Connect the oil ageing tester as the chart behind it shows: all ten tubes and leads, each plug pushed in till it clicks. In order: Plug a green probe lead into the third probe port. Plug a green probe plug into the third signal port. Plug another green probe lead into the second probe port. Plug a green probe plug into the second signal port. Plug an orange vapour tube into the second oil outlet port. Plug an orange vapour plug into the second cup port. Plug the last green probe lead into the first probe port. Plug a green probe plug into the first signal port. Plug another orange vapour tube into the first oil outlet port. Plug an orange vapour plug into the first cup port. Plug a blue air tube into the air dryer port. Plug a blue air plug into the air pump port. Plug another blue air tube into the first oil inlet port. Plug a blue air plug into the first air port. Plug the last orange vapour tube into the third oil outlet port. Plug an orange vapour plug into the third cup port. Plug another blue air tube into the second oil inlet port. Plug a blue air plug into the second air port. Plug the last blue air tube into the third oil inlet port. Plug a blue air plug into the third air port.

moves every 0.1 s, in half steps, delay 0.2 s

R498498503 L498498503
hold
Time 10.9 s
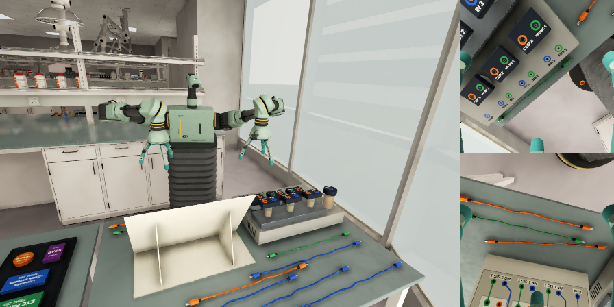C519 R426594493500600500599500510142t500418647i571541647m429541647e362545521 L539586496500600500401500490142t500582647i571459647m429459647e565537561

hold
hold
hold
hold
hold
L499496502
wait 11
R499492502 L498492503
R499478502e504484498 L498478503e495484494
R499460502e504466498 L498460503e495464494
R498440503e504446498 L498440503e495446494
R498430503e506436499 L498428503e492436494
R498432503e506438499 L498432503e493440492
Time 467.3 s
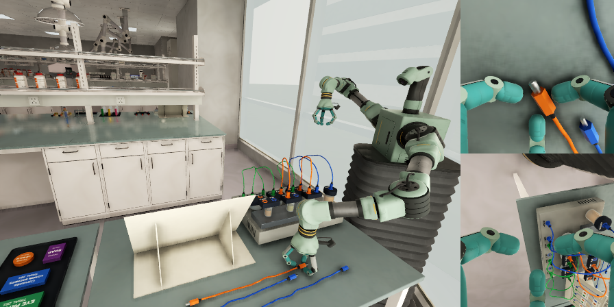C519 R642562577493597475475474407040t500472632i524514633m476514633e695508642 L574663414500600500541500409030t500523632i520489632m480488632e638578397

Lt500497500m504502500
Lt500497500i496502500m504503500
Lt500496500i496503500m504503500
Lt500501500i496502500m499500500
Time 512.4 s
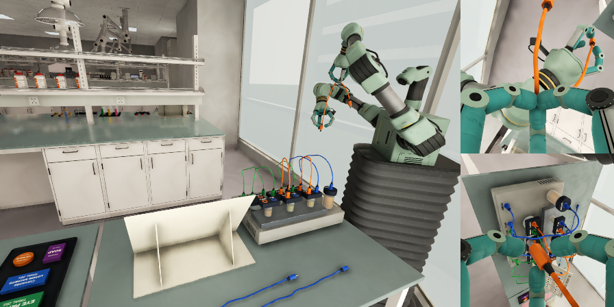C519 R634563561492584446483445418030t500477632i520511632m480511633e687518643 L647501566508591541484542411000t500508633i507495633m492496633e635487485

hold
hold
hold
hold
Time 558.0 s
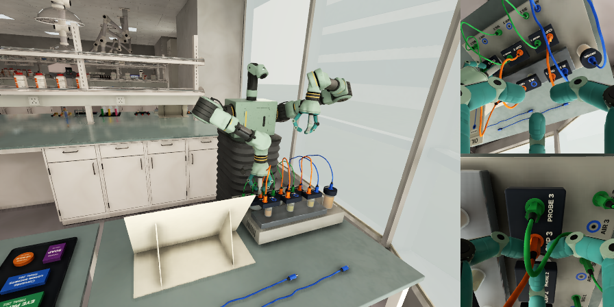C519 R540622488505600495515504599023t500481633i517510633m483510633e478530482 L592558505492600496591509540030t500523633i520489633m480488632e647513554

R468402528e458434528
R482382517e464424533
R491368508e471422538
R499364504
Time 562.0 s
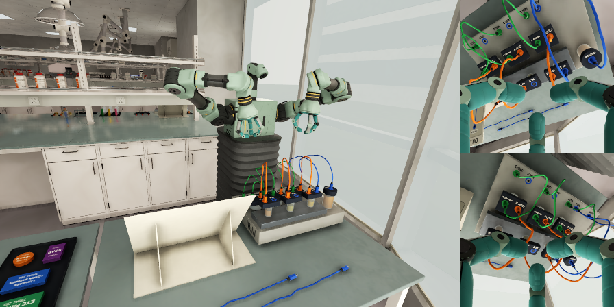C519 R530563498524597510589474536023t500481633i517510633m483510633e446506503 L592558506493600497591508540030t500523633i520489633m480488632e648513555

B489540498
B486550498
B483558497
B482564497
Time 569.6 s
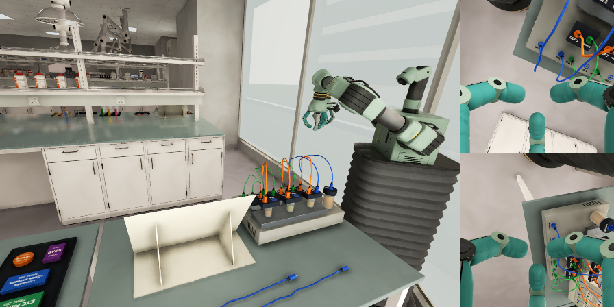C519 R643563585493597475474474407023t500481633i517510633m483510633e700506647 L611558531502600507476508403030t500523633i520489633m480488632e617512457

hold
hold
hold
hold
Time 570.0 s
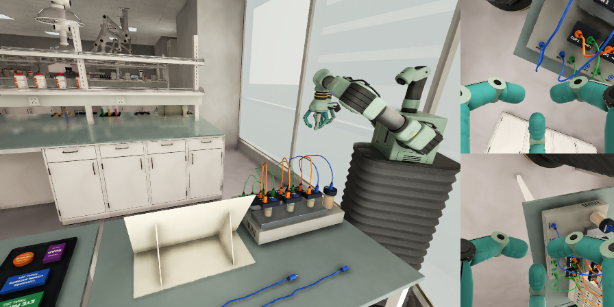C519 R644562582493597476474475407023t500481633i517510633m483510633e699506646 L612558528502600508476509403030t500523633i520489633m480488632e617512455

hold
hold
hold
hold
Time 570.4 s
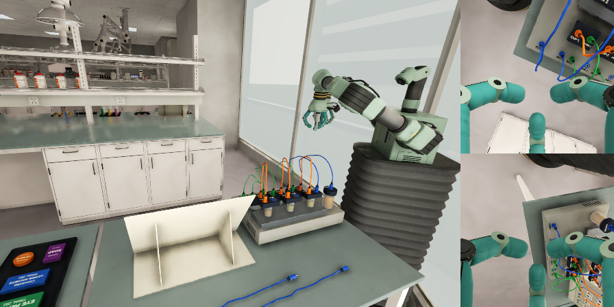C519 R644562584493597475474474407023t500481633i517510633m483510633e699506646 L612558530502600508476508403030t500523633i520489633m480488632e617512456

L499502482500498500500t500498499i499501499m501501499
L494506465500494500500t500495498i495503497m505503497
L484516432498488499500t500498499i497501499m502501499
L479522403498484499500t500496498i494503497m506503497
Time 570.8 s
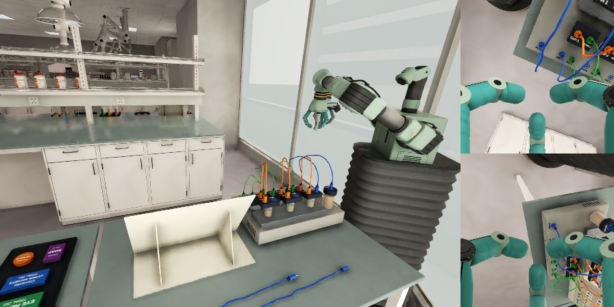C519 R644562584493597475474474407023t500481633i517510633m483510633e699506646 L612558528502600508476508403026t500521632i518490632m481489631e617513454

L473528378497480500500t500501501i502499502m499499502
L471530364497480500500
L470532361497478500500
L470532361497478500500
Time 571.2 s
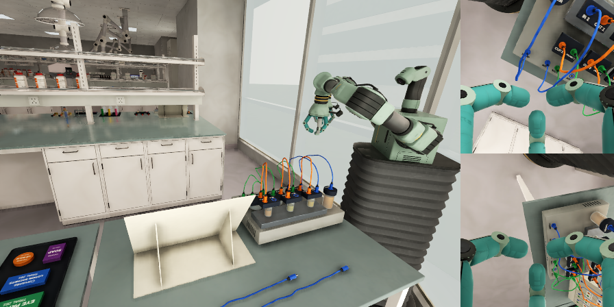C519 R644562584493597475474474407023t500481633i517510633m483510633e699506646 L607563508501600507488507401024t500520632i517490632m483490632e619517439

L469532363497476500500
L469532363496476499500
L469532363496476499500
L469534363496478499500
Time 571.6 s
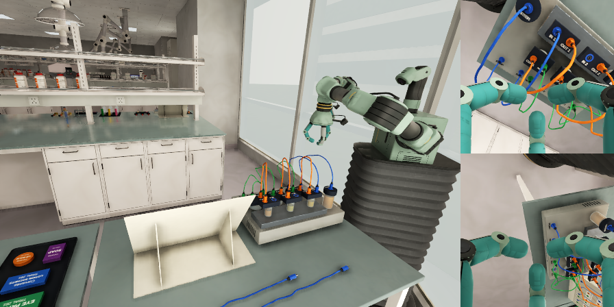C519 R644562583493597475474474407023t500481633i517510633m483510633e699506646 L601569486501600506501506400026t500521632i518490633m482489633e626522420

L469534363497478500500
L469532363496478502500
L471532364496478502500
L471532364494476501500
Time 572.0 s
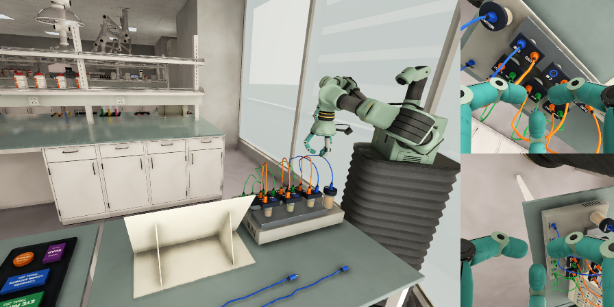C519 R644562583493597475474474407023t500481633i517510633m483510633e699506646 L597574467500600505511505401026t500521632i518490633m482489633e635528406

L471532364496476499500
L471532364496476499500
L471532364496478499500
L471532364496478499500
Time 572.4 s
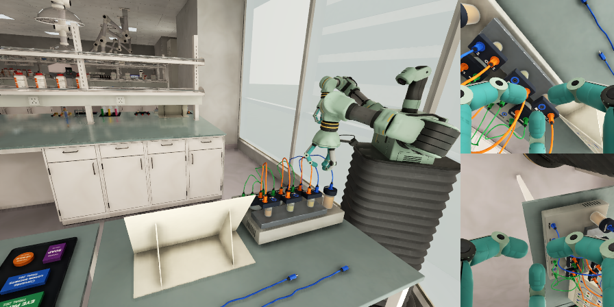C519 R644562583493597475474474407023t500481633i517510633m483510633e699506646 L592579445500600503524503403026t500521632i518490633m482489633e643534397

L471536367496478502500e530518475
L471542374496480502500
L476562390496484502500
L481584410497488500500
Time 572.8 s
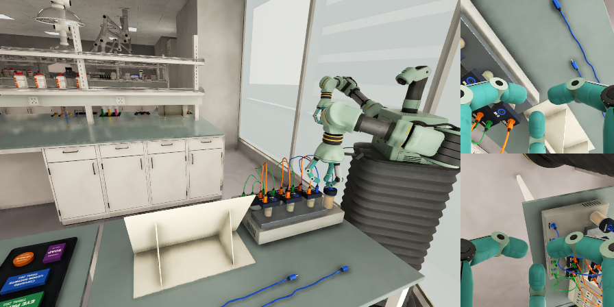C519 R644562583493597475474474407023t500481633i517510633m483510633e699506646 L586586423500600501536501407026t500521632i518490633m482489633e649538392

L486608429
L488622443
L491630450
L491632453
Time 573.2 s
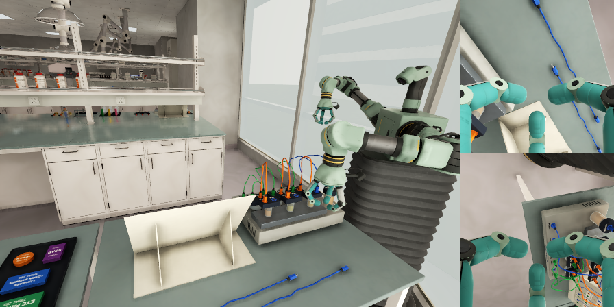C519 R644562583493597475474474407023t500481633i517510633m483510633e699506646 L583604408500600500541500409026t500521632i518490633m482489633e651544390

L494632452
L493632454
L493628454
L493620457
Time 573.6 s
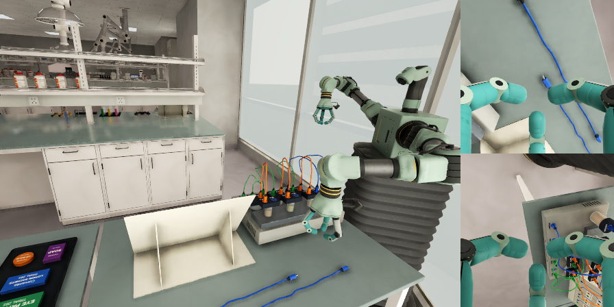C519 R644562583493597475474474407023t500481633i517510633m483510633e699506646 L581623402501600500541500409026t500521632i518490633m482489633e650550390

L495596464
L497570475
L498538486
hold
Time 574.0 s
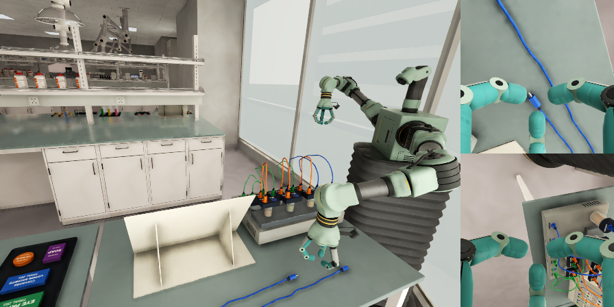C519 R644562583493597475474474407023t500481633i517510633m483510633e699506646 L580641395500600500541500409026t500521632i518490633m482489633e646556393

hold
hold
hold
hold
hold
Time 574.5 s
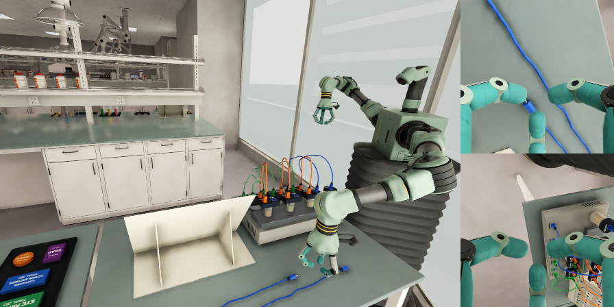C519 R644562583493597475474474407023t500481633i517510633m483510633e699506647 L580644394500600500541500409026t500521632i518490633m482489633e645557394

L503494502
L504494505
hold
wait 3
L502508501
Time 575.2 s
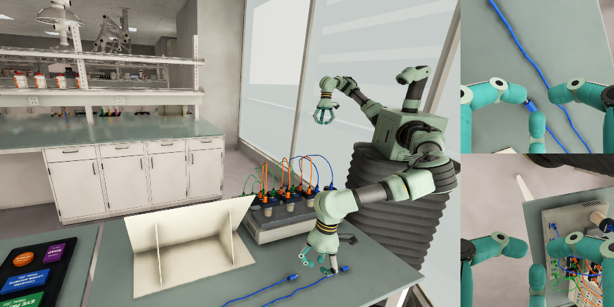C519 R644562583493597475474474407023t500481633i517510633m483510633e699506646 L580643395500600500541500409026t500521632i518490633m482489633e645557393

L502520501500498500500e483504512
L502546504500494500500
L501564506500492500500
L501574506
L502572504499496502500
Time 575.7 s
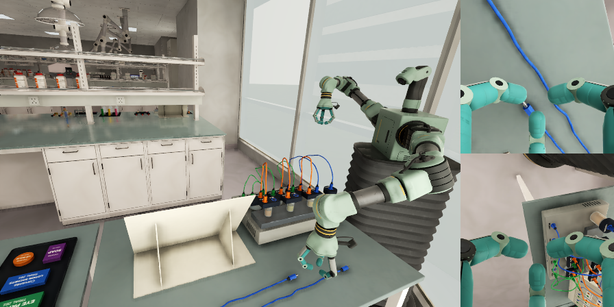C519 R644562583493597475474474407023t500481633i517510633m483510633e699506646 L579651395500600500543500410026t500521632i518490633m482489633e643559395

L503558502
L503544502
L503528502
L502516501500500500500
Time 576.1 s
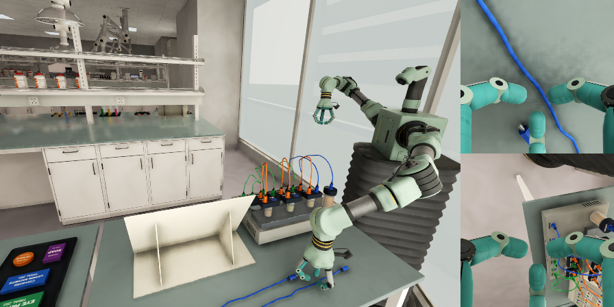C519 R644562583493597475474474407023t500481633i517510633m483510633e699506646 L579661395500600500544500410026t500521632i518490633m482489633e640564398

hold
hold
hold
hold
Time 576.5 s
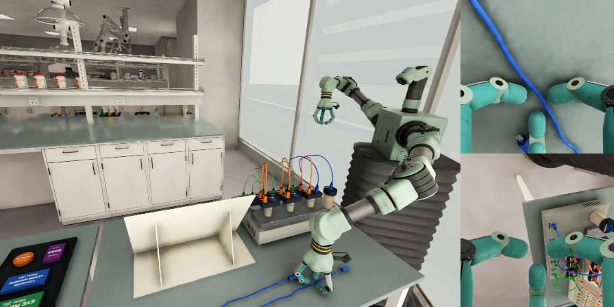C519 R644562583493597475474474407023t500481633i517510633m483510633e699506646 L579662395500600500544500410026t500521632i518490632m482489632e639566399

Lt500495500i496502500m504503500
hold
L504500501i496502500
Lt500497500i496502500m504502500
Lt500497500i496502500m504502500
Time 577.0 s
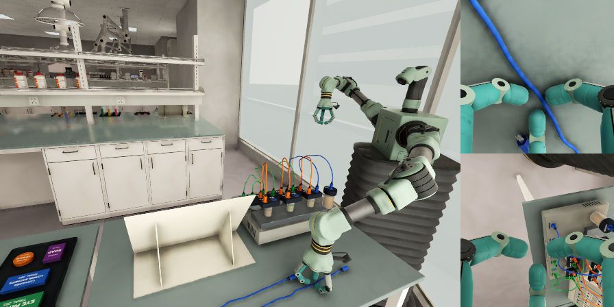C519 R644562583493597475474474407023t500481633i517510633m483510633e699506646 L579663395500600500544500410018t500516632i515492632m485492632e639566400

Lt500497501i496502501
Lt500496501i496502501m504502501
Lt500496501i496502501m504502501
Lt500496500i496502500m504502500
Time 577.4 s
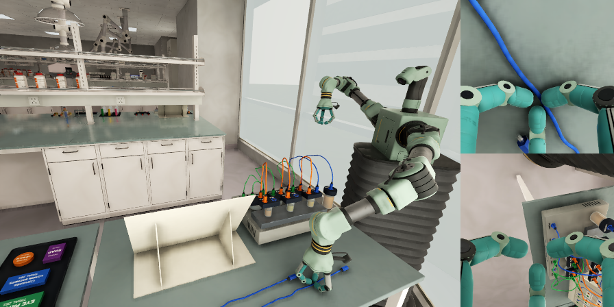C519 R644562583493597475474474407023t500481633i517510633m483510633e699506646 L579663395500600500544500410009t500513632i511494632m489494632e639566399

Lt500495500i496503500m504503500
Lt500495500i495503500m505503500
Lt500500499m501501499
Lt500495496i494504495m506504495
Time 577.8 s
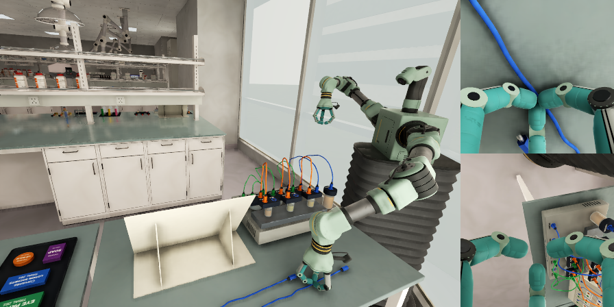C519 R644562583493597475474474407023t500481633i517510633m483510633e699506646 L579662396500600500544500410002t500509634i508495634m492495634e639566399

Lt500488491i485509487m515509487
Lt500482486i479512479m522512479
Lt500481485i477513477m523513477
hold
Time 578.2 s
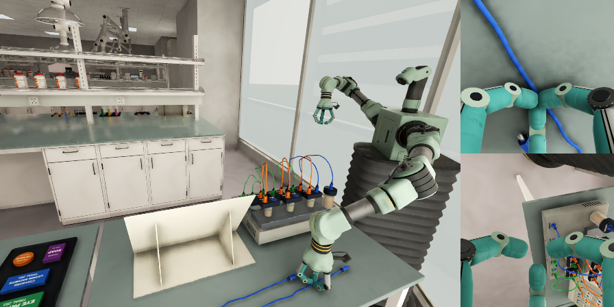C519 R644562583493597475474474407023t500481633i517510633m483510633e699506646 L579662396500600500544500410001t500509633i507496633m492496633e639566399

hold
Lm522513478
hold
hold
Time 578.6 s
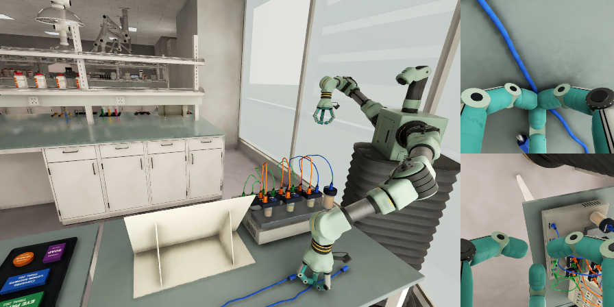C519 R644562583493597475474474407023t500481633i517510633m483510633e699506646 L579662395500600500544500410000t500508633i507496633m493496633e639566399

hold
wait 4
L502494501
L502482501
L502460501
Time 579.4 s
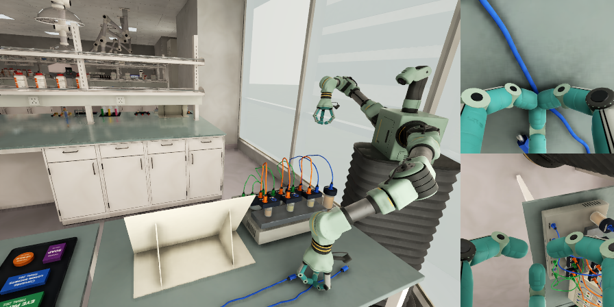C519 R644562583493597475474474407023t500481633i517510633m483510633e699506646 L579662395500600500544500410000t500508633i506496633m493496633e639566399

L503436500
L504408501i478513477
L504388501500502500500
L503368502500510500500
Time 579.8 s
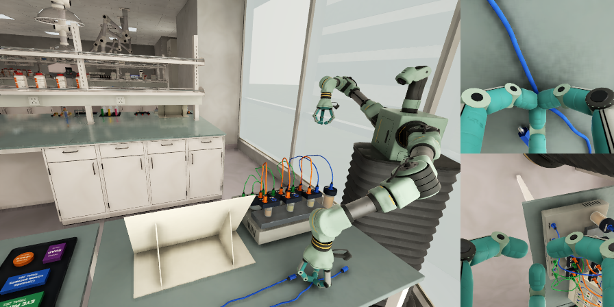C519 R644562583493597475474474407023t500481633i517510633m483510633e699506646 L579657395500600500544500410000t500508633i506496633m493496633e642561397

L503360502500518500500
L503354502500530500500
L503352502500538500500
L503352502500544500500
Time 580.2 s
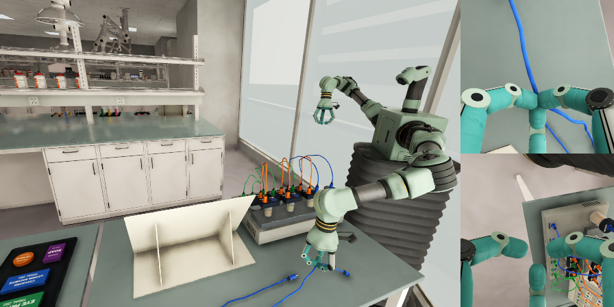C519 R644562583493597475474474407023t500481633i517510633m483510633e699506646 L579634395499600500537500407000t500508633i506496633m493496633e647553392

L503350502498544499500
L503352502498544499500e500452503
L502352501498544499500e493444510
L502352501500546500500
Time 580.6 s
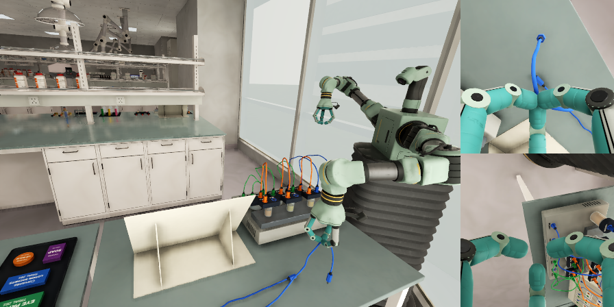C519 R644562583493597475474474407023t500481633i517510633m483510633e699506646 L579610395499600500514500401000t500508633i506496633m493496633e650546390

L502356501500544500500
L504368501500536500500
L503386502498528499500
L504416501
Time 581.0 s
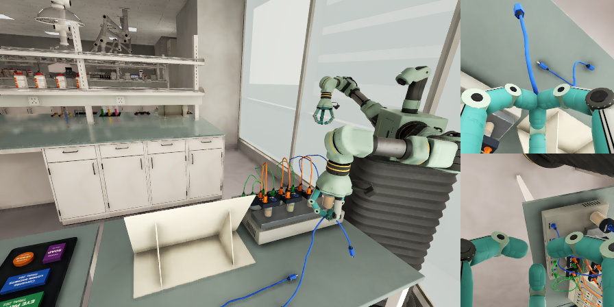C519 R644562583493597475474474407023t500481633i517510633m483510633e699506646 L579590395499600500492500400000t500508633i506496633m493497633e650537392

L503444502
L503470502
hold
hold
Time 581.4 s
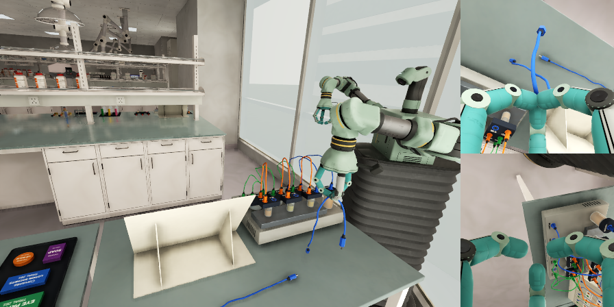C519 R644562583493597475474474407023t500481633i517510633m483510633e699506646 L579577395499600500483500402000t500508633i506496633m493496633e649532393

hold
hold
hold
hold
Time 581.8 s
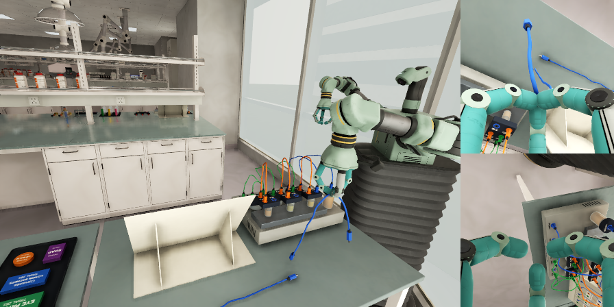C519 R644562583493597475474474407023t500481633i517510633m483510633e699506646 L579577395500600500483500402000t500508633i506496633m493497633e649532394

hold
hold
hold
hold
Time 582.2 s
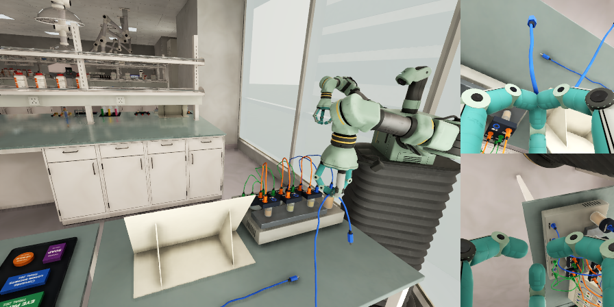C519 R644562583493597475474474407023t500481633i517510633m483510633e699506646 L579577395500600500483500402000t500508633i506496633m493497633e649532394

hold
hold
hold
hold
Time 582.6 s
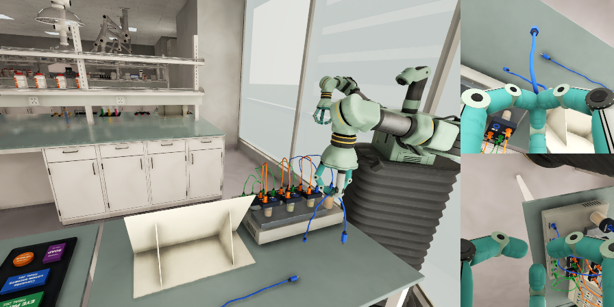C519 R644562583493597475474474407023t500481633i517510633m483510633e699506646 L579577396500600500483500402000t500508633i506496633m493496633e649532394

hold
hold
hold
hold
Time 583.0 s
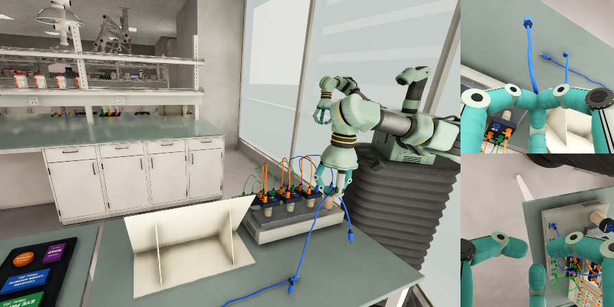C519 R644562583493597475474474407023t500481633i517510633m483510633e699506646 L579577395500600500483500402000t500508633i506496633m493497633e649532394

hold
hold
Rt500499500i501501500m499501500 L504494501
R498498503494498501500t500491500i507504500m493504500 L505482504
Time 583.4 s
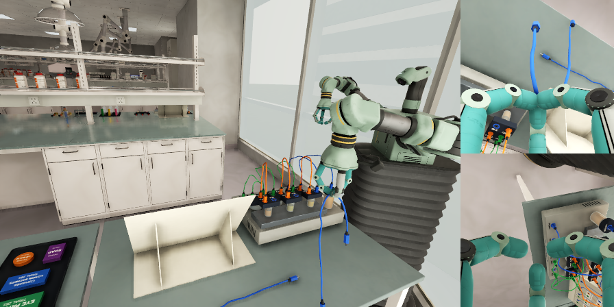C519 R644562583493597475474474407023t500481633i517510633m483510633e699506646 L579577395500600500483500402000t500508633i506496633m493497633e649532394

R489498504490496503500 L505470509
R477500507479494504500t500494500 L508458519501500498500
R464500510470492507500m497502500 L512450530503500500500
R456500514463490509500 L517430541
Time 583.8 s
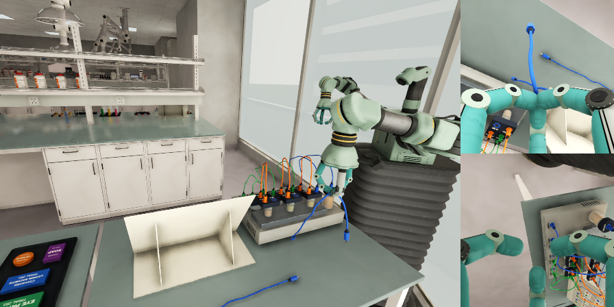C519 R643562583493596472475472407037t500473633i522513633m478513633e699508648 L579574396500600500483500402000t500508633i506496633m493496633e649530394

R453500515460488510500 L521408551503502500500
R460500512465490509500 L527386564506502499500
R473500509475494506500 L530376573507500498500
R486498505486496505500 L535376585507500498500
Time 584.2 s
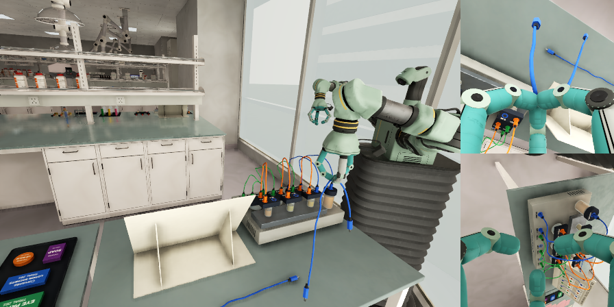C519 R635562584491588454482453414040t500472633i524514633m476514633e699517652 L581563402500600501482501402000t500508633i506496633m493497633e649524396

R496498502 L538382595507500498500
L542394606508500499500
L545404615510500497500
L546414621510500497500
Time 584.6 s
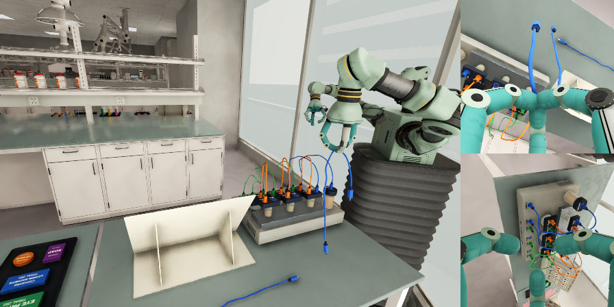C519 R632562585491584446485446417040t500472633i524514633m476514633e698520653 L586544416501600505482505402000t500507633i506496633m493496633e650513401

L548418625510500497500
R502498501 L548420625511500499500
L549420626512500497500
L549420623512500497500e488450551
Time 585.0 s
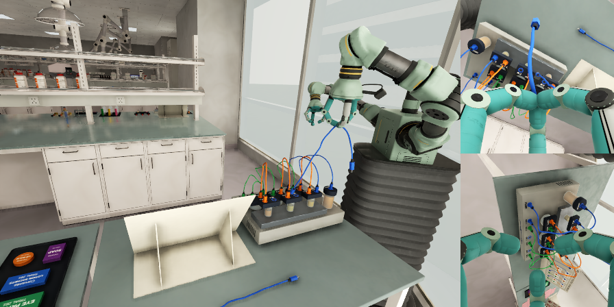C519 R632562585490584446485446417040t500472633i524514633m476514633e698520653 L593531435502599510482510402000t500507633i506496633m493496633e649505406

L548420625511500496500e490444558
L548420625510500497500e492442562
L548420625510500497500e489448567
L549420626511500499500e486454570
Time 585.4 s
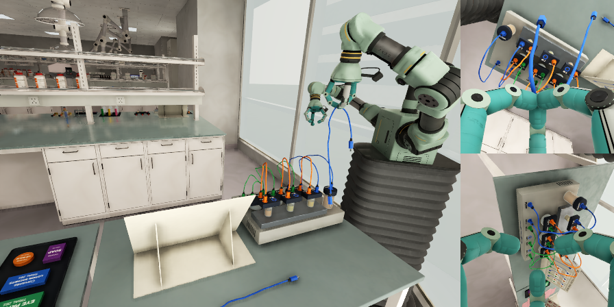C519 R632562585490584446485446417040t500472633i524514633m476514633e698519653 L601517458503599516483517403000t500507633i506496633m493496633e648497415

L548422625511500499500
L548428625511500499500
L549434623511500499500
L549448623511500499500e483472575
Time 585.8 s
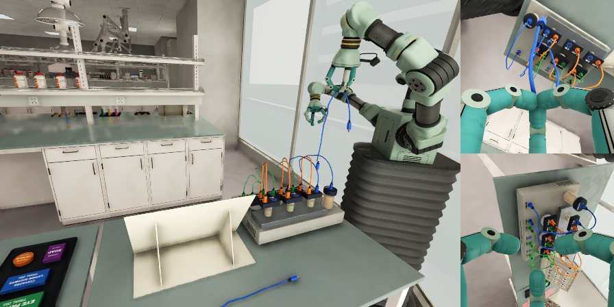C519 R632562585490584446485446417040t500472633i524514633m476514633e698519653 L608506476504598521483522404000t500507633i506496633m493496633e646489426

L549460623511500499500e480478573
L547472622511500499500e475486572
L547480622512500497500
L547486622512500497500
